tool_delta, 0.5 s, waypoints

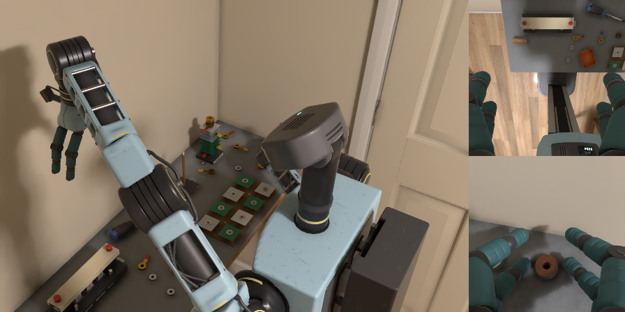R 204 1267 1570, 26 50 83, 95 0 -30, 37, tips 19 -26 131, 19 27 131, -19 26 131, -19 -27 131. L -274 788 942, 0 100 0, 51 0 86, 112, tips 19 66 131, 19 -66 131, -19 -66 131, -19 66 131. Base. Camera 1302, 2 64 77, 100 -3 0

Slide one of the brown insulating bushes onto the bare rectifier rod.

R492500504500500500499t500500500i500500500m500500500r500500500 L500500500500500500500 B500500500
